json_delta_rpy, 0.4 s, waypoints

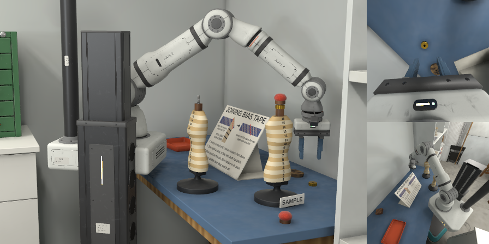R 41 -636 101, 13 0 -99, -11 99 -1, 46. Base. Camera -1707 -550 495, 97 19 -17, 19 -98 1

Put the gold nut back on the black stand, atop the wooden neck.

{"arm": {"position": {"x": -9.0, "y": -13.2, "z": -84.6}, "rotation": {"roll": -0.4, "pitch": 7.4, "yaw": 9.8}}, "base": {"forward": 0.2, "left": -0.1, "turn_left": 0.0}}
